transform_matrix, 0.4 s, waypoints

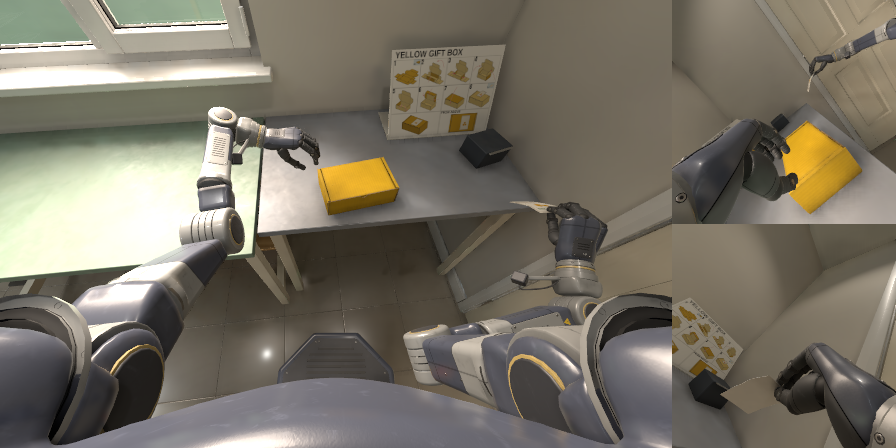R 427 -526 176, 87 -30 -39, 41 0 91, 0, tips 15 40 124, 21 51 125, 4 51 125, -12 46 121, -28 49 109. L 619 83 150, 3 -51 -86, -5 86 -51, 30, tips 15 -24 124, 21 -70 125, 4 -69 125, -13 -70 122, -27 -72 109. Base. Head 0 58. Camera 102 4 645, 53 0 -85, 0 -100 0
right matrix: 0.276 0.410 0.869 0.427 0.953 -0.001 -0.302 -0.526 -0.123 0.912 -0.391 0.176; gripper: 0.000; thumb: 0.015 0.040 0.124; index: 0.021 0.051 0.125; middle: 0.004 0.051 0.125; ring: -0.012 0.046 0.121; little: -0.028 0.049 0.109
left matrix: -0.998 -0.050 0.026 0.619 -0.056 0.860 -0.507 0.083 0.003 -0.508 -0.861 0.150; gripper: 0.030; thumb: 0.015 -0.024 0.124; index: 0.021 -0.070 0.125; middle: 0.004 -0.069 0.125; ring: -0.013 -0.070 0.122; little: -0.027 -0.072 0.109
base: 0.000 0.000 0.000
head: -0.001 1.014

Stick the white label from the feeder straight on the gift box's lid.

right matrix: 0.276 0.410 0.869 0.427 0.954 -0.004 -0.301 -0.529 -0.120 0.912 -0.392 0.174; thumb: 0.016 0.048 0.121; index: 0.020 0.045 0.123; middle: 0.004 0.048 0.124
left matrix: -0.998 -0.050 0.026 0.619 -0.056 0.861 -0.505 0.080 0.003 -0.505 -0.863 0.150; index: 0.021 -0.069 0.125
base: -0.002 0.009 -0.012
